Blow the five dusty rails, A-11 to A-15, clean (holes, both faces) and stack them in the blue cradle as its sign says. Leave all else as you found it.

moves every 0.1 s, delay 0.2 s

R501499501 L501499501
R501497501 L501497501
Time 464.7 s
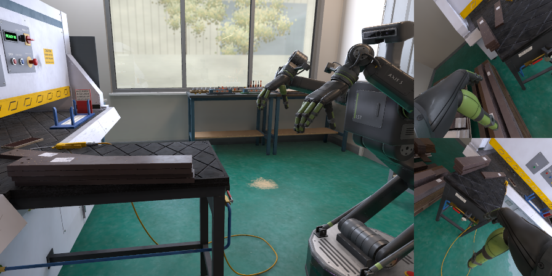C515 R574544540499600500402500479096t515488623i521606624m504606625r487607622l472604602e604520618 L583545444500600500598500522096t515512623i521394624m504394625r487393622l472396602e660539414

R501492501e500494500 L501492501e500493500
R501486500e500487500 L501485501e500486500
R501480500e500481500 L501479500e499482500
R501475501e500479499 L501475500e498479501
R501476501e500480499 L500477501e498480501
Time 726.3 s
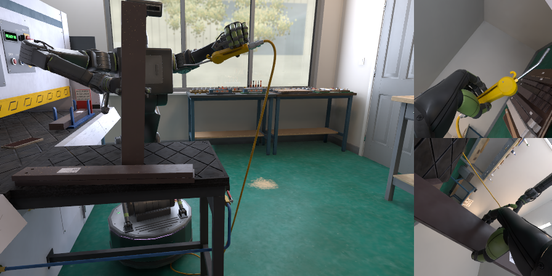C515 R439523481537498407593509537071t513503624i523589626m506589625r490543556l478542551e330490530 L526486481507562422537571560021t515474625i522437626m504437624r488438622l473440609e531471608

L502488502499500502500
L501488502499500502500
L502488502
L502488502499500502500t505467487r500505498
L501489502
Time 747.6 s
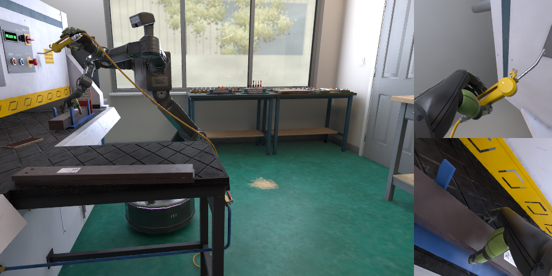C515 R282574686497600508401499485090t515494624i524599626m506599626r490541563l478540557e299495757 L343473572471508405540592496029t515479625i521436626m504435625r487436622l473440609e436481584

R501462502r500499501l501500501e502478507
R503457505500499500500r500499501e503477512
R506454510499497499500l500499501e505477519
R511458517499495499500r500499501l500499501e507479526
R515459523498494499500r500500501
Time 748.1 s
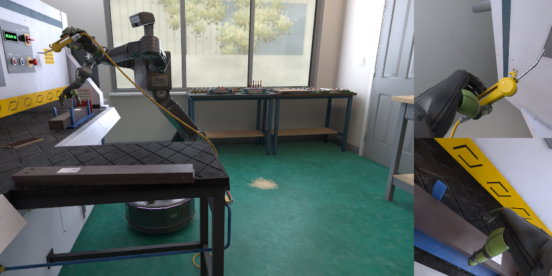C515 R283555687497600507401498483095t515491624i524602626m506602626r490541565l479540559e300484763 L343473572471508405540592496029t515479625i521436626m504435625r487436622l473440609e436481584

R517461528498493499500
R519462531498492498500
R520463531498491498500
R520463530498491498500
R518466528499492499500
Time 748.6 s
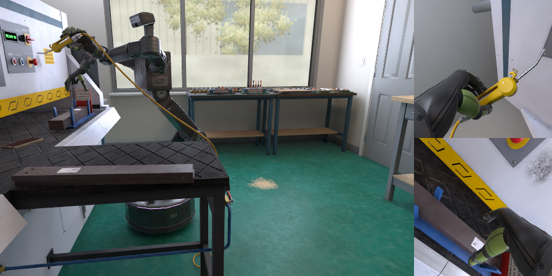C515 R291534700498600503404499471095t515492624i524602626m506602626r490540566l479539560e307478785 L343473572471508405540592496029t515479625i521436626m504435625r487436622l473440609e436481584

R516469526499493499500
R513475520499494499500e515499525
R509483513499496499500
R505491507
hold
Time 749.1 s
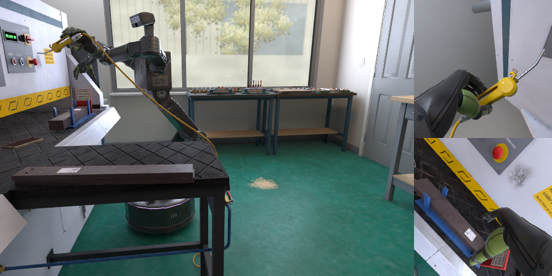C515 R300518713499600500409499458095t515492624i524602626m506602626r490540566l479539560e316477800 L343473573471508405540592496029t515479625i521436626m504435625r487436622l473440609e436481584

hold
hold
hold
hold
B501500502
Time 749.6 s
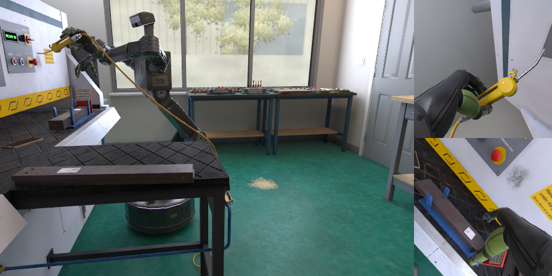C515 R301517714500600500409500458095t515492624i524602626m506602626r490540566l479539560e316477801 L343473572471508405540592496029t515479625i521436626m504435625r487436622l473440609e436481584

B503501506
B505502513
B508503521
B511504529
B514505535
B517506542
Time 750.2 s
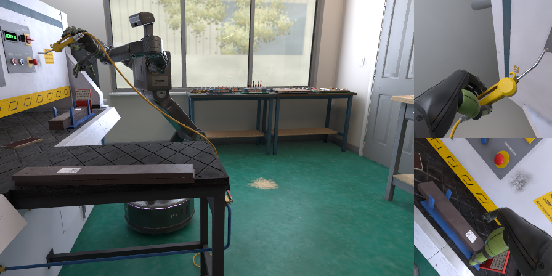C515 R299517707500600500411500454095t515492624i524602626m506602626r490540566l479539560e309477792 L348472568476508403540592498029t515479625i521436626m504435625r487436622l473440609e441481583

Lt502485498m500502500 B519507548
B521508554
B524508560
B526509564
B527510568
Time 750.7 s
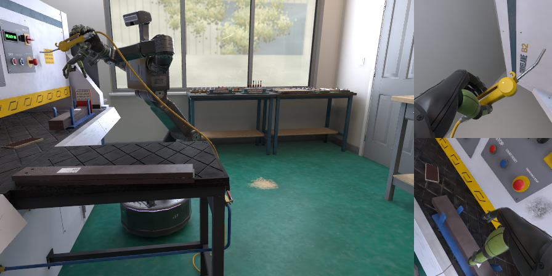C515 R295517678500600500421500439095t515492624i524602626m506602626r490540566l479539560e289477762 L368473550493508401540592505029t515479626i521436626m504435625r487436622l473440609e458481581

B528512573
B529512577
B531512579
B532513581
B532513583
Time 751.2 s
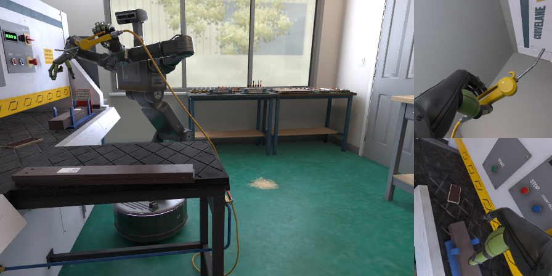C515 R300517634500600500440500420095t515492624i524602626m506602626r490540566l479539560e271477712 L405473530520508402537592516029t515479626i521435626m504435625r487436622l473440609e484481585

B533513584
B533513585
Lt500485497 B533513584
B533514585
B532513582
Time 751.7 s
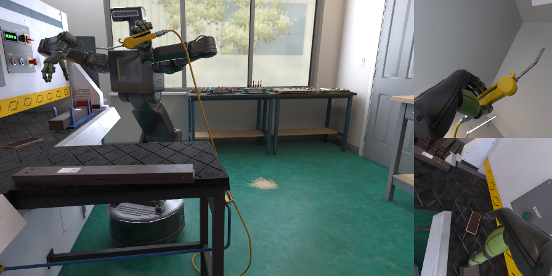C515 R320517586500600500468500405095t515492624i524602626m506602626r490540566l479539560e269477651 L452473520549508414531592526029t516479626i521435626m504435625r487436622l473440609e510481597

B531513580
B530512577
B529511574
B527510570
B526510566
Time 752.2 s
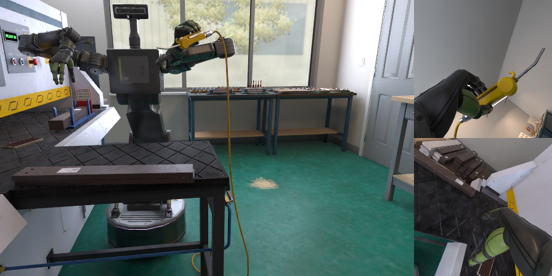C515 R353517549500600500498500400095t515492624i524602626m506602626r490540566l479539560e283477597 L498473525573508432521592534029t515479626i521435626m504435625r487436622l473440609e530481615

B524509561
B522508556
B519507550
B517507544
B515505537
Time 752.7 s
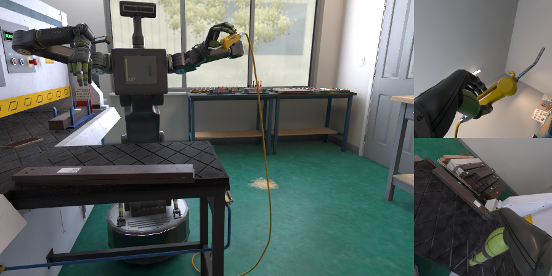C515 R384517528500600500521500402095t515492624i524602626m506602626r490540566l479539560e305477560 L531473538587508451513592538029t515479626i521435626m504435625r487436622l473440609e541481633

B512504530
B509503523
B507502516
B504501509
hold
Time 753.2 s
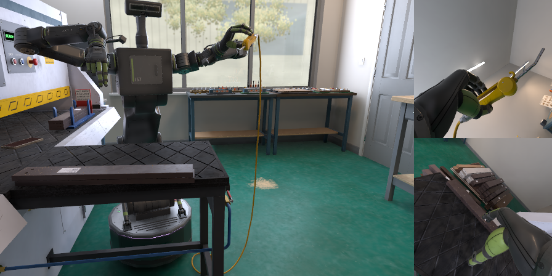C515 R402517520500600500532500405095t515492624i524602626m506602626r490540566l479539560e318477544 L547473548592508462508592539029t515479626i521435626m504435625r487436622l473440609e545481642

L498498501t499486497r501502499
hold
hold
hold
hold
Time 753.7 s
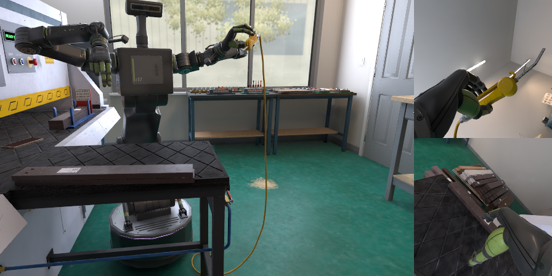C515 R403517520500600500533500406095t515492624i524602626m506602626r490540566l479539560e318477543 L548473549592508463508592539029t515479626i521435626m504435625r488436622l473440609e545481642

hold
hold
hold
hold
hold
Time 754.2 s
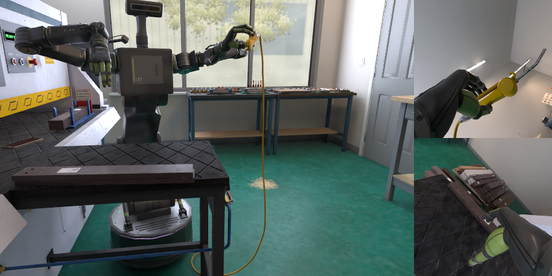C515 R403517519500600500533500406095t515492624i524602626m506602626r490540566l479539560e318477543 L548473549592508463508592539029t515479625i521435626m504435625r488436622l473440609e545481642

hold
hold
hold
hold
hold
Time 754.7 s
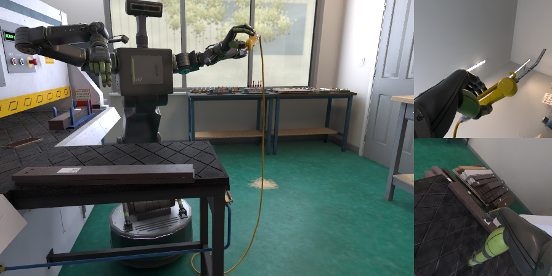C515 R403517519500600500533500406095t515492624i524602626m506602626r490540566l479539560e318477543 L548473549592508463508592539029t515479625i521435626m504435625r488436622l473440609e545481642

hold
hold
hold
hold
hold
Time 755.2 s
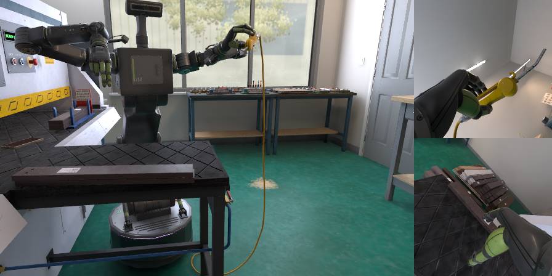C515 R403517519500600500533500406095t515492624i524602626m506602626r490540566l479539560e318477543 L548473549592508463508592539029t515479625i521435626m504435625r488436622l473440609e545481642

hold
hold
hold
hold
hold
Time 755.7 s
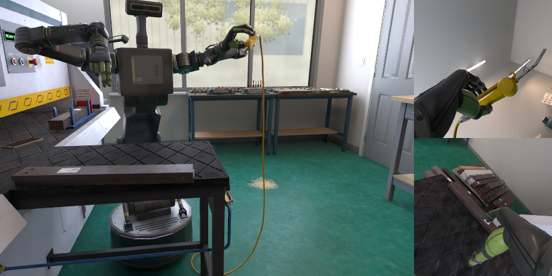C515 R403517519500600500533500406095t515492624i524602626m506602626r490540566l479539560e318477543 L548473549592508463508592539029t515479625i521435626m504435625r488436622l473440609e545481642

hold
hold
hold
hold
hold
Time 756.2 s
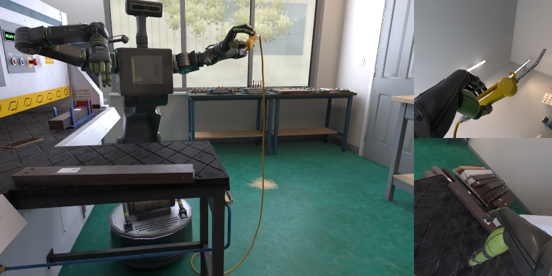C515 R403517519500600500533500406095t515492624i524602626m506602626r490540566l479539560e318477543 L548473549592508463508592539029t515479625i521435626m504435625r488436622l473440609e545481642

hold
Lt501485497m500503499r500502499
hold
hold
hold
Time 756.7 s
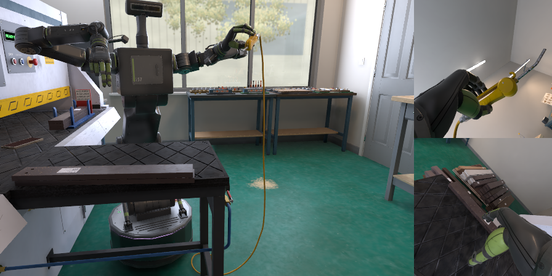C515 R403517519500600500533500406095t515492624i524602626m506602626r490540566l479539560e318477543 L548473549592508463508592539029t515479625i521435626m504435625r488436622l473440609e545481642

hold
hold
hold
Lr500501500
hold
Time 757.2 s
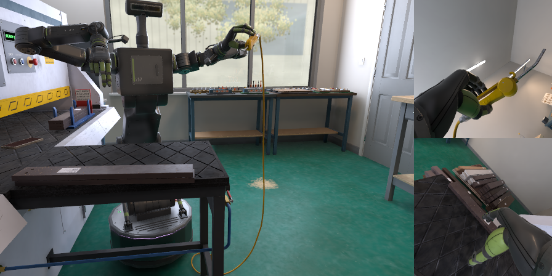C515 R403517519500600500533500406095t515492624i524602626m506602626r490540566l479539560e318477543 L548473549592508463508592539029t515479625i521435626m504435625r488436621l473440609e545481642

hold
hold
hold
hold
hold
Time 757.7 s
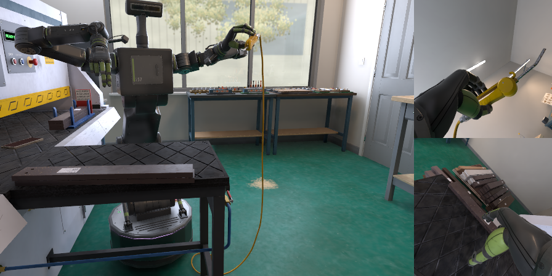C515 R403517519500600500533500406095t515492624i524602626m506602626r490540566l479539560e318477543 L548473549592508463508592539029t515479625i521435626m504435625r488435622l473440609e545481642

hold
hold
hold
R500502497
R501507491500501500500
R504514482500503500500
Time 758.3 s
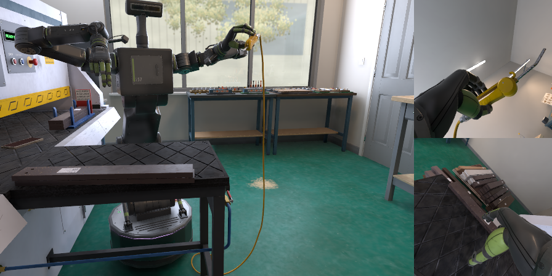C515 R404517519500600500533500406095t515492624i524602626m506602626r490540566l479539560e318478543 L548473549592508463508592539029t515479625i521435626m504435625r488435622l473440609e545481642

R507519474500504500500
R509525467500504500500
R509528463499505500500
R509529461499505499500e517506487
R510529461499505499500
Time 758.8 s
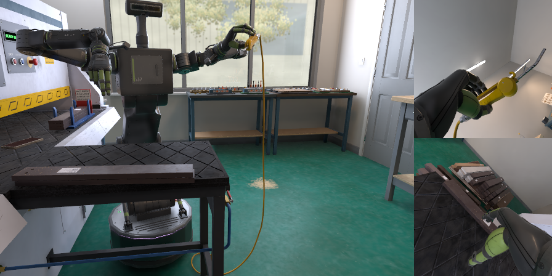C515 R407527506499600501528501404095t515492624i524602626m506602626r490540566l479539560e324481537 L548473549592508463508592539029t515479625i521435626m504435625r488435622l473440609e545481642

R510529461499505499500
R510530461499505500500
R510530461499505500500
R510529461499505499500e528510486
R510529460499505499500
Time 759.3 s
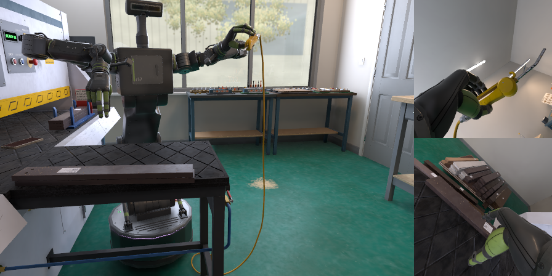C515 R413544484499600500519500402095t515492624i524602626m506602626r490540566l479539560e336486529 L548473549592508463508592539029t515479625i521435626m504435625r488435622l473440609e545481642

R510529460499505499500
R510529461500506500500
R510528461499506500500
R510525465499505499500
R508522470499504499500e531515495
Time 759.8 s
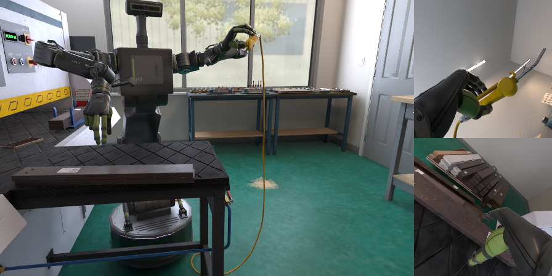C515 R418561463499600501509501400095t515492624i524602626m506602626r490540566l479539560e352494523 L548473549592508463508592539029t515479625i521435626m504435625r488435622l473440609e545481642

R505514479
R503507487499502499500
R501502494
R500500499
hold
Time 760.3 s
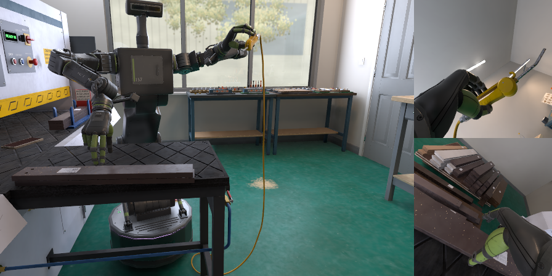C515 R421570450500600500504500400095t515492624i524602626m506602626r490540566l479539560e363500521 L548473549592508463508592539029t515479625i521435626m504435625r488435622l473440609e545481642

hold
R499502500
R499506500
R498512502
R498518502500499500500
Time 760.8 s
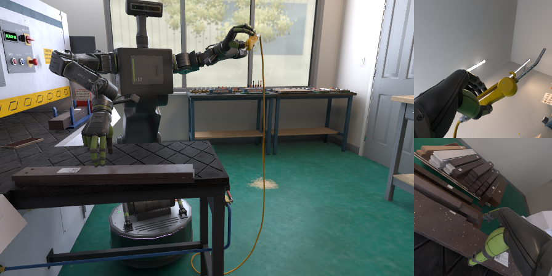C515 R422571450500600500503500400095t515492624i524602626m506602626r490540566l479539560e363501521 L548473549592508463508592539029t515479625i521435626m504435625r488435622l473440609e545481642

R498521502
R498520502
R498514502
R498508501
R498503501
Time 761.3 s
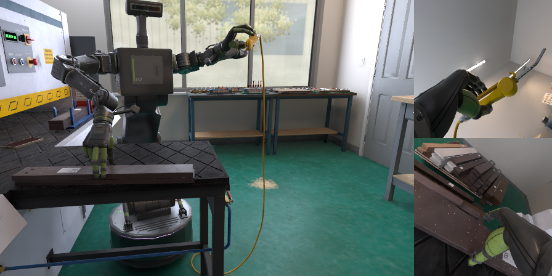C515 R421581450500600500504500400095t515492624i524602626m506602626r490540566l479539560e364506522 L548473549592508463508592539029t515479625i521435626m504435625r488435622l473440609e545481642

R499500501
hold
Rt500506500i499496500m500495500
Rt500512500i499490500m500489500
Rt500511500i500490500m500489500
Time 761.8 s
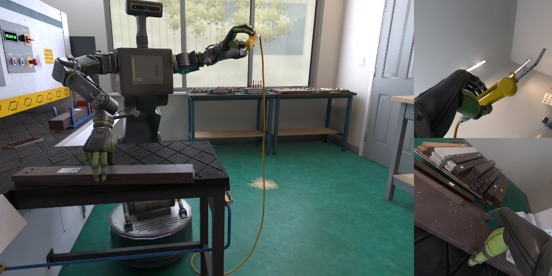C515 R421582450500600500504500400093t515493625i524601626m506601626r490540566l479539560e364507522 L548473549592508463508592539029t515479625i521435626m504435625r488435622l473440609e545481642

Rt500509500i500491500m500490500
Rt500503501i500502500m500501500
Rt500514501i500498501m500496500r500500498l500501498
Rt501529499i499491501m500489499r500500497l501500497
Rt502536496i499485501m500484498l501500497
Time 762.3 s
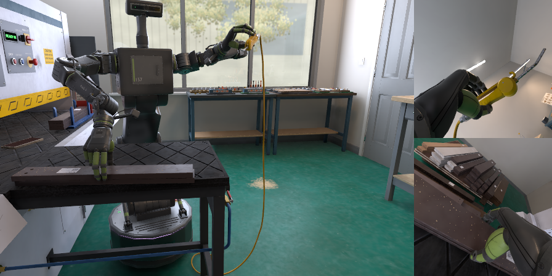C515 R421582451500600500504500400075t515502625i524593626m506592626r490540566l479539559e364507522 L548473549592508463508592539029t515479625i521435626m504435625r488435622l473440609e545481642

Ri499485500r500500497l501501497
Rt502534495i499483500m500481497r500500497l501500497
Rr500500497l500500498
Rr500500497l500500498
Rt502534495m499481497r500500497l500500498
Lt501482496i499507498m500503498r500502499
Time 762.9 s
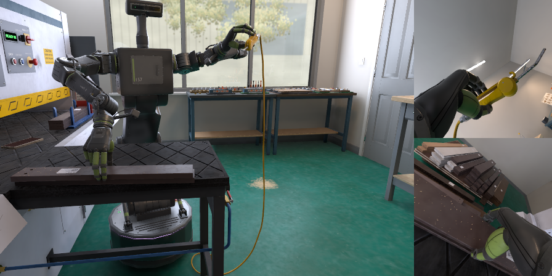C515 R421582450500600500504500400071t515505625i524591626m507592625r490540560l479540554e364507522 L548473549592508463508592539029t515479625i521435626m504435625r488435622l473440609e545481642

Rr500501498l500501498 Lt502472492i499512497m500506497r500503499
Lt504462486i499517494m500509496r501505498
Lt504462486i499518494
Rr499501499l500501499 Lt506466488m500509497r501505499
hold
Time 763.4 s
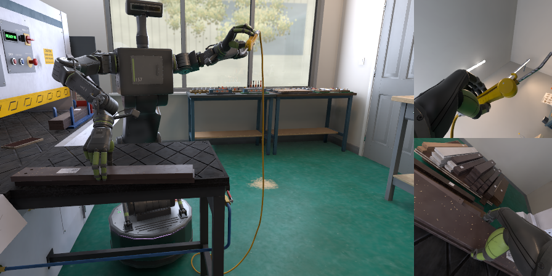C515 R421582451500600500505500400071t515505625i523591626m506591625r491541557l479541552e364507522 L548473549592508463508592539022t513473624i521437626m504437624r488437621l473440609e545481642

Lt506467487r500504499
Rr500501499 Li500518494r500505498
hold
hold
hold
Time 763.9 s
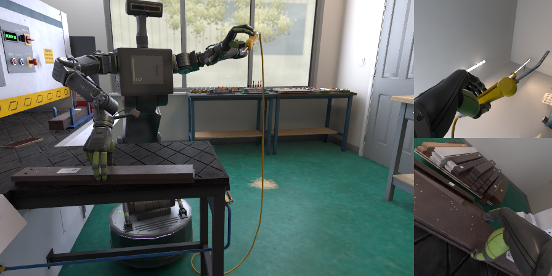C515 R421582450500600500504500400071t515505625i523591626m506591625r490542556l478541551e364507522 L548473549592508463508592540021t514473624i520437626m503437625r488438621l473440609e545481642

hold
hold
R499493501 L496498500500501501500
R498486501499499501500 L494497500500502501500
R496474499497498503500e497482499 L488496499500504503500
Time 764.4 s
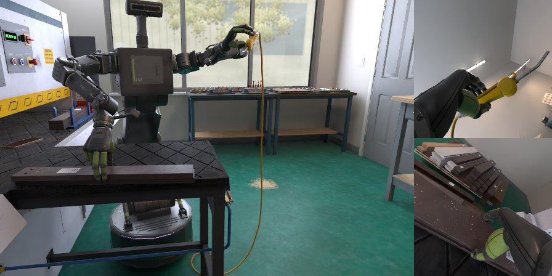C515 R421582451500600500504500400071t515505625i523591626m506591625r490542556l478541551e364507522 L548473549592509462507591540021t514473624i521437626m503437625r488438621l473440609e545481642

R494464499496497506500 L482495497501507506500
R492456500494496509500 L476494495502510508500
R490456500492494512500 L472495494502512510500t506467487m501509496r500504499
R489456500491493513500 L469494493502513511500
R491459502491492514500 L468493493502513511500e497491496
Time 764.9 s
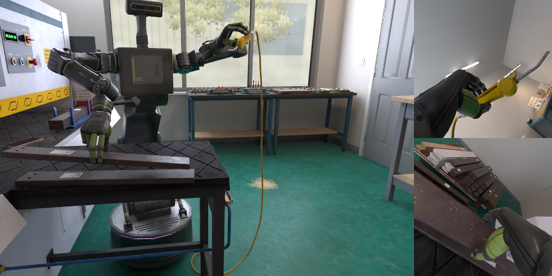C515 R417564450487599491512492401071t516505625i523591626m506591625r490542556l478541551e360495522 L538472546584521450503591542021t514473625i521437626m504437624r488438621l473440609e545479642

R493460503490492515500t500534495r500501500e499477503 L467493492502514512500e496488496
R495461505490493515500e501477503 L467493492503514512500
R498461507490493514500e502479503 L468493493503514512500
R499463509491492514500e500480504 L468494493502514512500
R501465510491492515500e502482504 L468494492502514512500
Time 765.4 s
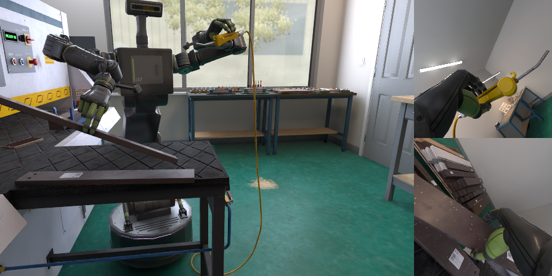C515 R414544451464588470529480406071t516505625i523591626m506591625r490543556l478541551e358484523 L521470540562540432495588547021t514473625i521437626m504437624r488438621l473440609e543473641

R503466512490493515500e504483504 L469493492502514512500
R505469515490493515500e506481505 L470493492502513512500
R506469516490492515500 L470494492502513511500
R507472518491492515500 L472495493502512511500
R508474520491493514500e504494502 L473495493502512511500
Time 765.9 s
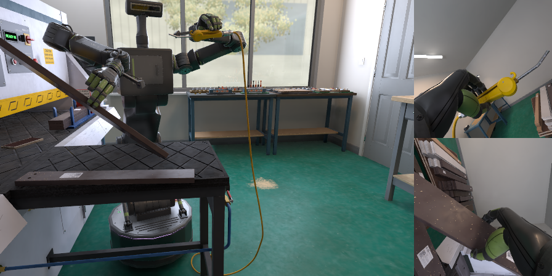C515 R415526456448568449548475416071t516505625i524591626m506591625r490543556l478541551e359473526 L503468535533554422489584553021t514473625i521437626m504437624r488438621l473440609e542470638

R510477522490493514500e506496501 L475494493502511510500
R510480523490493515500 L476495494501510509500
R512481525490492515500 L478495494501510508500
R512485526490492515500 L480496495501509507500
R512489528490493515500t498535495m500482498 L483496496501507506500
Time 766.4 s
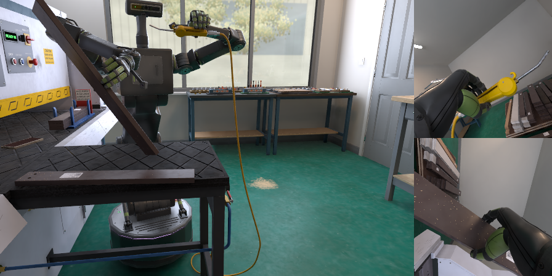C515 R421514467441542431566477429071t516505625i524591626m506591625r490543556l478541551e363468528 L490467531506561421486579559021t514473625i521437626m504437624r488438621l473440609e541469634

R512492529490493514500e519490504 L485497497501506506500
R512497531491493514500e522491504 L488497498501505505500
R512500532491493515500e525494504 L490497498501504504500
R512505533490493515500e528499503 L493497499
R511509533490493514500e530502503 L495498500500501501500
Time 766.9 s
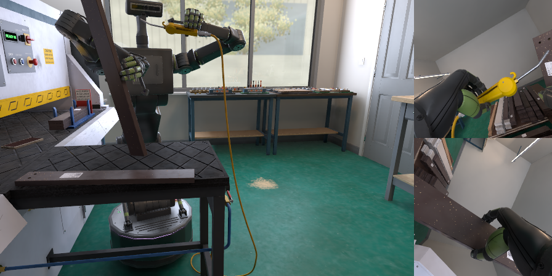C515 R428511482444512418581486443071t515505625i524591626m507591625r490543556l478541551e373464530 L482466528491562422486576563021t514473625i521437626m504437624r488438621l473440609e540469631

R509513531491493513500e531505503
R507514526493494511500e525512500
R504516518495496508500e514521494 Lt507467487
R502518511497498505500e507527491
R500516505e502526491
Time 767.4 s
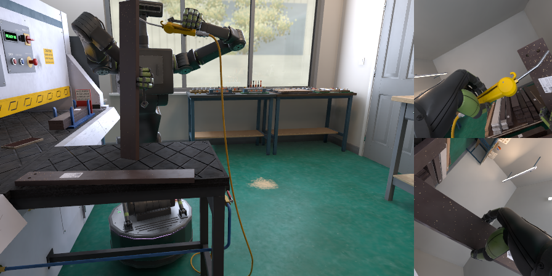C515 R434518497454488412589497454071t515505625i524591626m507592625r490543556l478541551e386469529 L482466528490562422486576563021t514473625i521437626m504437624r488438621l473440609e540469631

R498513501t501534495
R498509501
R498508501
hold
hold
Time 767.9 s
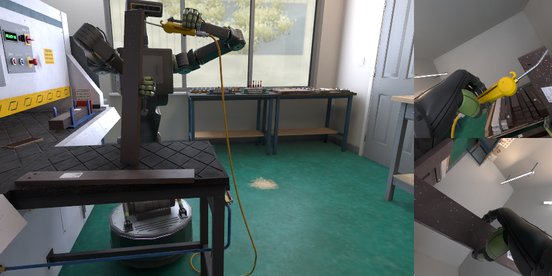C515 R435523498454485412589497454071t512505625i523591626m506592625r490543556l478541551e388477527 L481466529490562422486576563021t515473625i521437626m504437624r488438621l473440609e540469631

Rt506535496
R498505499
Rt508535496
hold
hold
